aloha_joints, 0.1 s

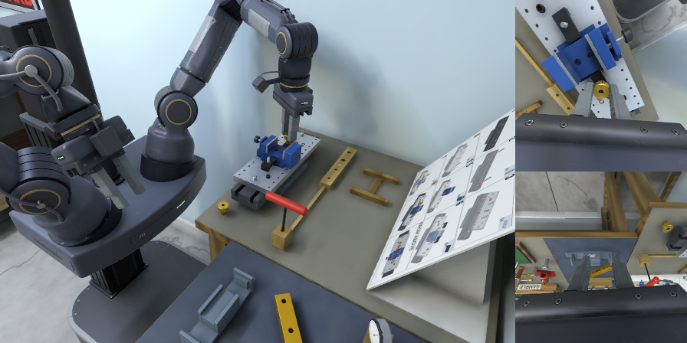R joints -57 -23 -15 126 -40 68 44, 315 -172 160, 49 5 -87, -11 99 0, 30. L joints 51 21 74 100 -39 85 -93, 404 240 108, 0 0 -100, -83 56 0, 23. Torso joints 406. Base. Camera 729 -433 547, -42 68 -60, 84 54 2
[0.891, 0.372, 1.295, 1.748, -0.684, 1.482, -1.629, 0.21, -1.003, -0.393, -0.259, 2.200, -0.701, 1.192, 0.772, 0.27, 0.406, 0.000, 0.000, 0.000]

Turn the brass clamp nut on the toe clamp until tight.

[0.925, 0.431, 1.382, 1.746, -0.739, 1.528, -2.018, 0.30, -1.003, -0.392, -0.259, 2.200, -0.701, 1.191, 0.773, 0.27, 0.406, 0.000, 0.000, 0.000]
